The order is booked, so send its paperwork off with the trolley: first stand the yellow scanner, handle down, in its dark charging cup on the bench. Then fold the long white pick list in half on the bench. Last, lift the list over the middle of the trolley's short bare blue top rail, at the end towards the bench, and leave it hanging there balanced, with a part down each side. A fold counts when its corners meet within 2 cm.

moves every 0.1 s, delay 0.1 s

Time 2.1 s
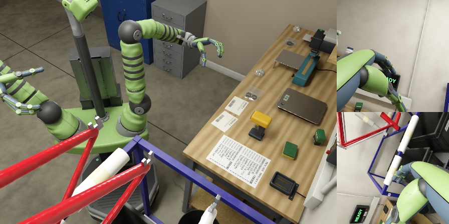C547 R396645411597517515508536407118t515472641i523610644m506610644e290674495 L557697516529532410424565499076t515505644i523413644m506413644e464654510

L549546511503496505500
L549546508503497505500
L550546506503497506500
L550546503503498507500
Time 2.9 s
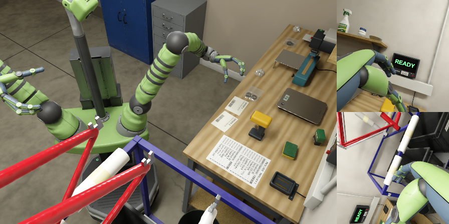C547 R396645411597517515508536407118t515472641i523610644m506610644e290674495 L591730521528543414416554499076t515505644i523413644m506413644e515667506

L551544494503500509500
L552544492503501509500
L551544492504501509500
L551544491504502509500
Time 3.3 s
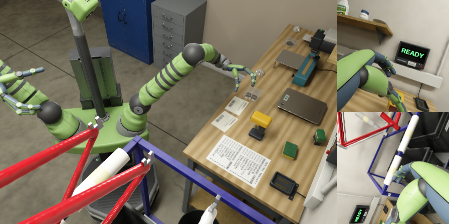C547 R397645411597517515508536407118t515472641i523610644m506610644e290674495 L609746519523549416410544501076t515505644i523413644m506413644e534680503

L551544490505502509500
L551544489505502508500
L551544489505502508500
L550543489505502507500
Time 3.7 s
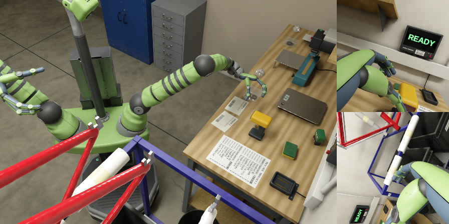C547 R397645411597517515508536407118t515472641i523610644m506610644e290674495 L627762516514555418406534506076t515505644i523413644m506413644e547695501

L548541490505502507500
L540535491505502505500
L531526493504502504500
L519515496503501502500
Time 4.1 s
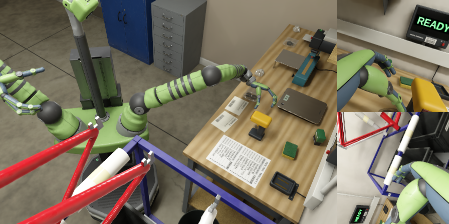C547 R397645411597517515508536407118t515472641i523610644m506610644e290674495 L643778512506561421404525512076t515505644i523413644m506413644e556712502

L508506498
hold
hold
hold
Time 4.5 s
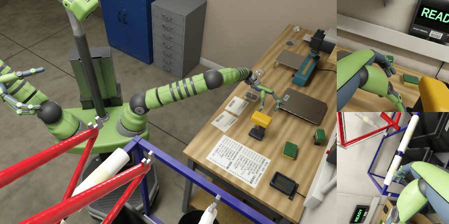C547 R397645411597517515508536407118t515472641i523610644m506610644e290674495 L648782511504563422403522513076t515505644i523413644m506413644e558717503

hold
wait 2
L498497500
hold
hold
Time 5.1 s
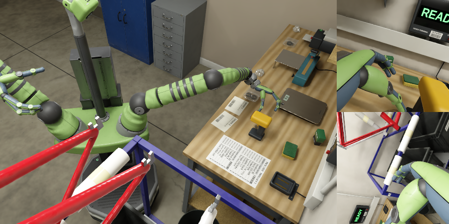C547 R397645411597517515508536407118t515472641i523610644m506610644e290674495 L648782511504563422403523513076t515505644i523413644m506413644e558717503

hold
L498500499
L495505491
L491513481
L486522469e499496478
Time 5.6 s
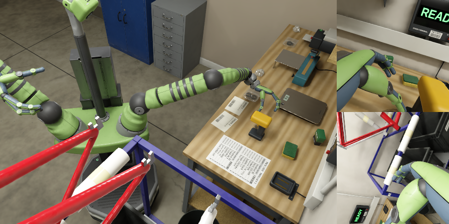C547 R397645411597517515508536407118t515472641i523610644m506610644e290674495 L647784509504563422403523513076t515505644i523413644m506413644e558716501

L483528462e499496475
L483529462e499498475
L485528465
L487525471
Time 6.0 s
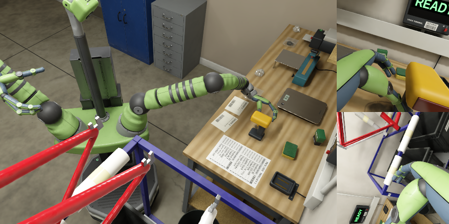C547 R397645411597517515508536407118t515472641i523610644m506610644e290674495 L642794496505563422403523513076t515505644i523413644m506413644e557715493

L488523475
L490519479
L492516483
L494510488
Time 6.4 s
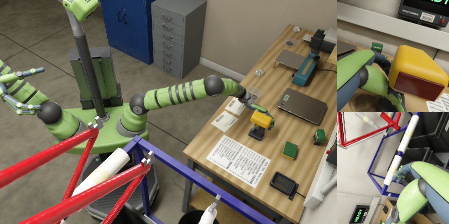C547 R397645411597517515508536407118t515472641i523610644m506610644e290674495 L638800489504563422403523513076t515505644i523413644m506413644e557715490

hold
hold
hold
Lt500497501i500503500m500503500
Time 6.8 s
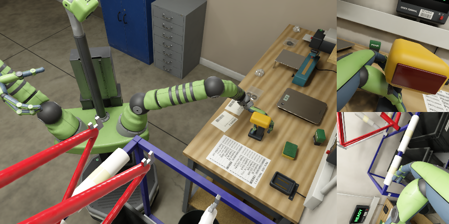C547 R397645411597517515508536407118t515472641i523610644m506610644e290674495 L637803487504563422403523513076t515505644i523413644m506413644e557716488

Lt500495501i500505500m500505500
Li500505500m500505500
Lt500496501i500505500m500505500
Lt500496501i500505500m500505500
Lt500496501i500505500m500505500
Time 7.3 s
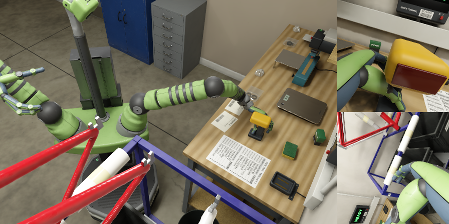C547 R397645411597517515508536407118t515472641i523610644m506610644e290674495 L637803487504563422403523513066t515500645i523419644m506419644e557716488

Lt500496500i500505500m500505500
Li500505500m500505500
Lt499496500i500505500m500505500
Lt499500500i500505500m500505500
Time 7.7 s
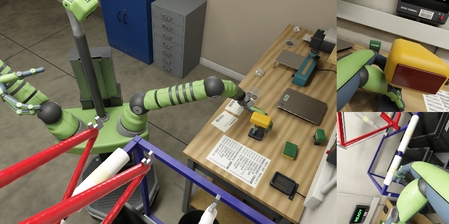C547 R397645411597517515508536407118t515472641i523610644m506610644e290674495 L637803487504563422403523513056t515496646i523425644m506425644e557716488

Lt500501500i500505500m500505500
Li500505500m500505500
Li500505500m500505500
Li500505500m500500499
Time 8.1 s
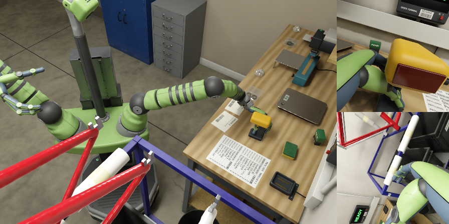C547 R397645411597517515508536407118t515472641i523610644m506610644e290674495 L638803487504563422403523513049t515495646i523431644m506431644e557716488

Li500505500m500499500
Lt500494501i500503499m500503499
Lt500480503i499511496m500508498
Lt501466502i498519492m500512496
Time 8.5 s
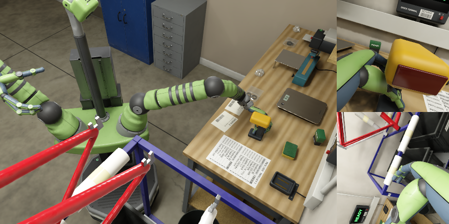C547 R397645411597517515508536407118t515472641i523610644m506610644e290674495 L637803487504563422403523513047t515496646i523435644m506432644e557716488

Lt502462501i497522492m500512496
Li497523491m499514495
Li496524491m499515495
hold
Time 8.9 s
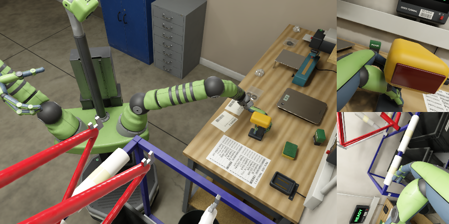C547 R397645411597517515508536407118t515472641i523610644m506610644e290674495 L638803487504563422403523513039t514489648i524435644m506433644e557716488

hold
L500488498
L501476494
L502461487
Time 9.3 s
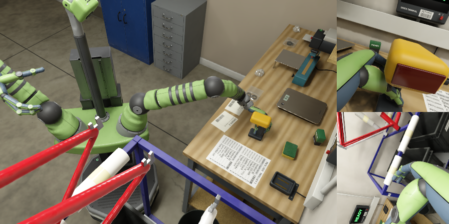C547 R397645411597517515508536407118t515472641i523610644m506610644e290674495 L637802487504563422403523513039t514489648i522436644m506433644e557715488

L503454479
L506460465500501500500e485473484
L509472452500502500500e488482479
L511485442500503500500
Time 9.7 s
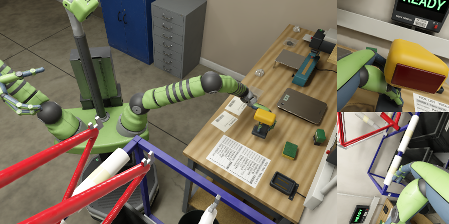C547 R397645411597517515508536407118t515472641i523610644m506610644e290674495 L639789480504563422404523513039t514489648i522436644m506433644e552705485

L512491437500503500500
L512494437500503500500
L511495437500503500500
L511495437
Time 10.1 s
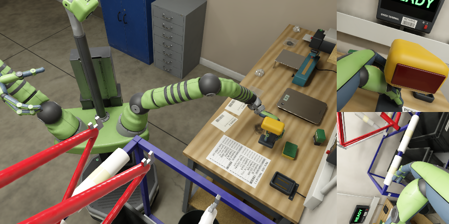C547 R397645411597517515508536407118t515472641i523610644m506610644e290674495 L643785459501563422404522517039t514489648i522436644m506433644e550703477

L511495437500502500500e497506476
L512495437500503500500e497509475
L512495437500503500500
L512495437500503499500
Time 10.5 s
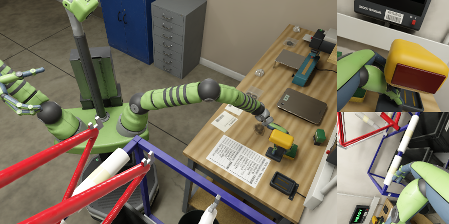C547 R397645411597517515507536407118t515472641i523610644m506610644e290674495 L647784437498563422404522520039t514489648i522436644m506433644e548705469

L511496438500502499500
L509505446500502500500
L507514455
L505520470
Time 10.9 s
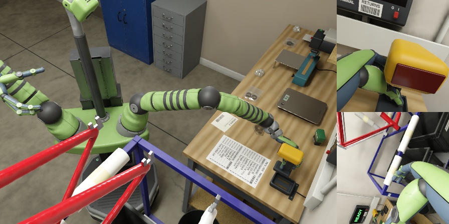C547 R397645411597517515508536407118t515472641i523610644m506610644e290674495 L651784415496563422405522523039t514489648i522436644m506433644e548710462

L503519482
L501512492
hold
hold
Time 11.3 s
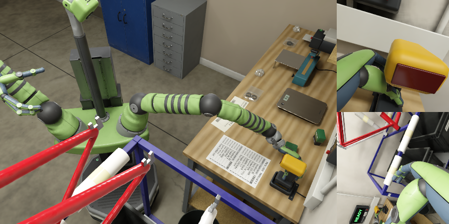C547 R397645410597517515508536407118t515472641i523610644m506610644e290674495 L653791407495563422405522524039t514489648i522436644m506433644e550717459

hold
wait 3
Lt504468499i498523491m500513495
L498497502
hold
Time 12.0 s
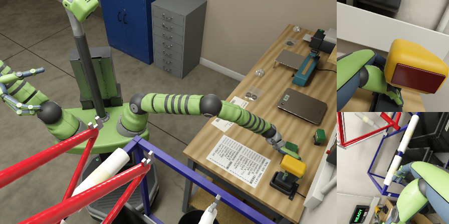C547 R397645411597517515508536407118t515472641i523610644m506610644e290674495 L653792407495563422405522523040t514489647i523435644m506433644e550717459

hold
hold
L499503501499499498500
L499509501498499497500
L499514501498499497500
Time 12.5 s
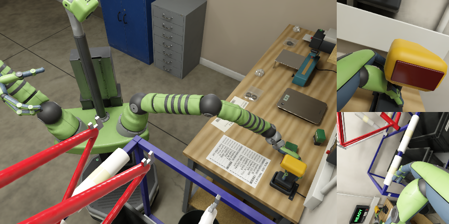C547 R397645411597517515508536407118t515472641i523610644m506610644e290674495 L653792407496563422405523523040t515489647i523435644m506433644e550717459

L499514501
L498512500
L498511501
L498507501
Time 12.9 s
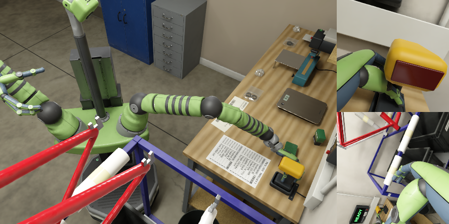C547 R397645411597517515508536407118t515472641i523610644m506610644e290674495 L653797407498562421406525522040t515489647i523435644m506433644e552720459

hold
hold
hold
Lt501484501i499512496m500507498
Lt500501500i500501500m500501500
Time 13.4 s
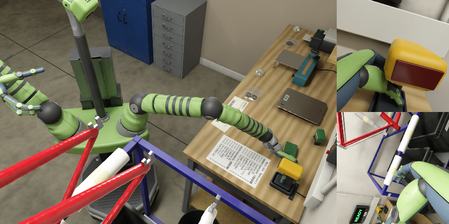C547 R397645411597517515508536407118t515472641i523610644m506610644e290674495 L653799407498562421406525522040t515489647i523435644m506433644e552722459

L500497502i500499500m500499500
Lt500501500i500499500m500499500
L500497503t500501500i500498499m500498499
L499496503t500502500i500498500m500497500
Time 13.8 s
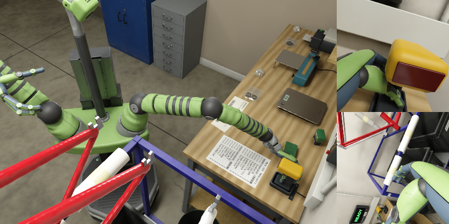C547 R397645411597517515508536407118t515472641i523610644m506610644e290674495 L653799407498562421406525522045t515492647i523433645m506431645e552722459

L502489510t500509498i500487499m500488499e499496502
L504482518t501515497i499479499m500485500e499493505
L508473528t501517496i500480499m500482499
L510469533t500513499i500487500m500487500
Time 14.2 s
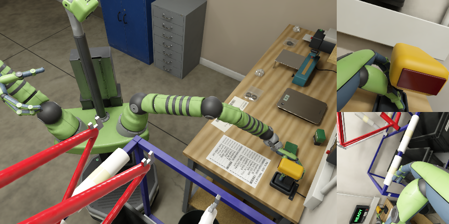C547 R397645411597517515508536407118t515472641i523610644m506610644e290674495 L654796410498562421406525522065t515500645i523421644m506421644e552720459

L509471531t500505499m500493500
L507477524t500500499
L503487514t500498499
hold
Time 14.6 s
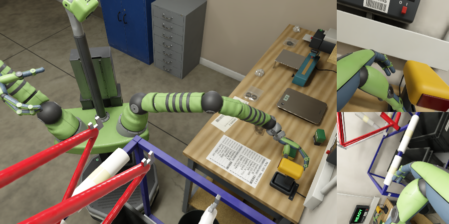C547 R397645411597517515508536407118t515472641i523610644m506610644e290674495 L657787420498562421406525522088t515512643i523408644m506408644e553717464

hold
hold
L493502506503501499500t500503501i500498500m500497500
L487506512508504498500t500506502i500492500m500491500
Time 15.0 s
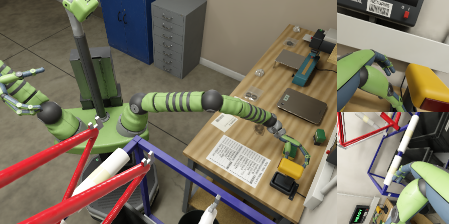C547 R397645411597517515508536407118t515472641i523610644m506610644e290674495 L658786421498562421406525522087t515510643i523408644m506408644e553716465

L477512519513506497500t500512500i500488500m500488500
L469515523517508497500t500512498
L462516524519509496500t500508498
L458515524521509496500t500503499e481472489
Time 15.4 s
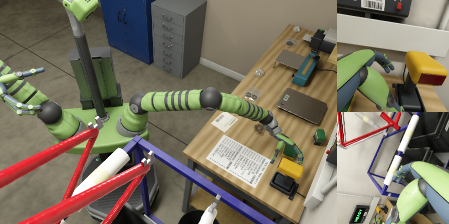C547 R397645411597517515508536407118t515472641i523610644m506610644e290674495 L650791428495573432409524532110t515521643i523396644m506397644e551712465

L454514520522508496500
L451512518522507496500
L448510516522507496500
L446510515523506496500
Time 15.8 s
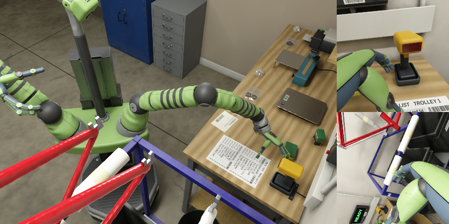C547 R397645411597517515508536407118t515472641i523610644m506610644e290674495 L634797436495588453413519546112t515523643i523396644m506396644e543702461

L445509513523506496500
L444509512523505496500e462464492
L445508511522505496500e462467494
L447508510521505496500e464471495
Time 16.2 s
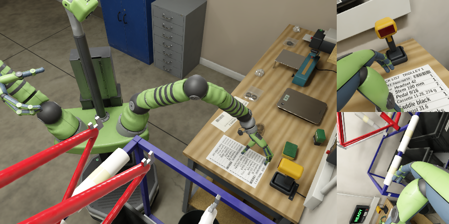C547 R397645411597517515508536407118t515472641i523610644m506610644e290674495 L616802443498598478418510556111t515522643i523396644m506396644e531688459

L457507509517504497500
L468505507512503498500
L482503505507501499500
hold
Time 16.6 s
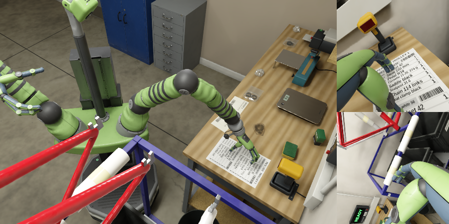C547 R396645411597517515508536407118t515472641i523610644m506610644e290674495 L602804447501600497420503560112t515522643i523396644m506396644e521680458

hold
hold
hold
hold
L500499499
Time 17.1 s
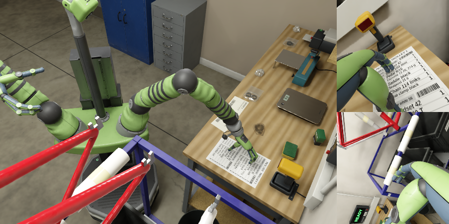C547 R397645411597517515508536407118t515472641i523610644m506610644e290674495 L601805447502600499420502561112t515522643i523396644m506396644e519679458

L500500499
hold
hold
L500499500
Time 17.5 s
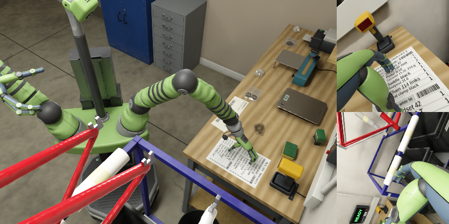C547 R396645411597517515508536407118t515472641i523610644m506610644e290674495 L601805447502600499420502560112t515522643i523396644m506396644e520679457

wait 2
L499507501
L499515501
L499520501
L500518501
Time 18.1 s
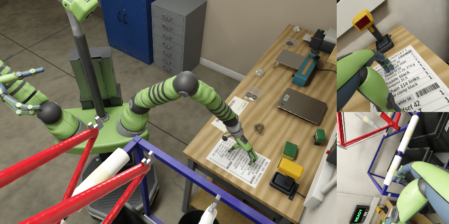C547 R396645411597517515508536407118t515472641i523610644m506610644e290674495 L601808447501600499420502561112t515522643i523396644m506396644e520681456

L500513501
L500509501
L499505501
hold
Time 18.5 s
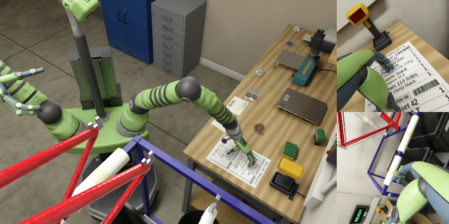C547 R396645411597517515508536407118t515472641i523610644m506610644e290674495 L601813447502600499420502560112t515523643i523396644m506396644e523685452

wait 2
Lt500495500i500505500m500506500
Lt500492502i500510500m500511500
Lt500489502i500511500m500512500
L500502500500500501500t500487501i500511500m500512500
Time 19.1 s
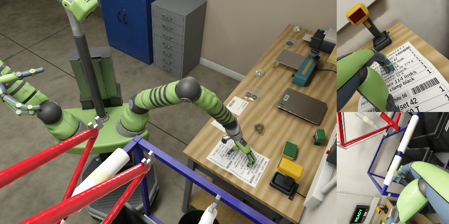C547 R396645411597517515508536407118t515472641i523610644m506610644e290674495 L601813447501600499420502560103t515521643i523403644m506403643e523685452

L500502500i500505500m500505500
Lt500491500i500505500m500504500
Lt500496503i500502500m500501500
Lt500497501i500505500m500503500
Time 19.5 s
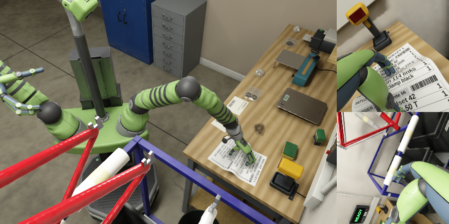C547 R396645411597517515508536407118t515472641i523610644m506610644e290674495 L601812447500600500420500560087t514512646i523411644m506410644e523685452

L499503501t501497499i500505500m500504500
L499503501500500499500t501497500m500504500
Lt500497502i500504500m500504500
Lt500496501
